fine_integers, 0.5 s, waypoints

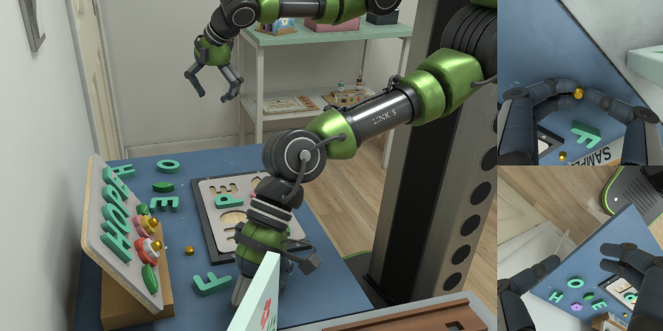R 376 -289 881, 0 0 -100, -66 75 0, 50, tips 0 -34 131, 12 33 132, -12 33 132. L 503 250 760, 1 0 -100, 87 50 1, 8, tips 0 13 129, 12 -12 131, -12 -11 131. Base. Camera 709 667 1268, -35 -79 -50, -91 41 0
37568,-28869,88064,-11117,29372,-9,4969,0,-3413,13093,1152,3268,13157,-1152,3265,13165,50338,25012,76043,15647,27156,47,764,0,1336,12923,1151,-1199,13086,-1151,-1077,13105,0,0,0

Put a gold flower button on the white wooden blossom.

37593,-28860,88064,-11116,29371,-14,5006,0,-3421,13011,1151,3298,13166,-1152,3277,13174,50144,25000,75796,15654,27187,-16,329,0,1094,12761,1152,-970,12933,-1151,-979,12927,9,-10,-1
